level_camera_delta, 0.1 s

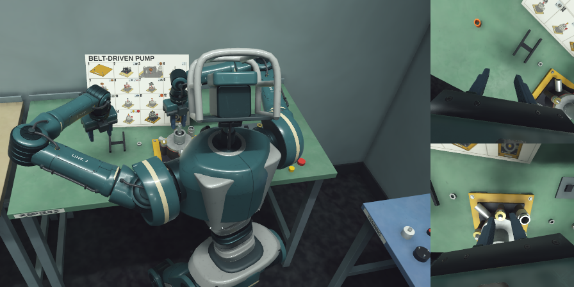R -76 970 1144, -1 100 0, 89 1 46, 32. L -343 920 1005, -14 97 22, 84 0 54, 54. Base. Camera 1082, 5 68 73, 100 -7 0

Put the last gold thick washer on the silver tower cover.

R532479513500500500503 L500500500
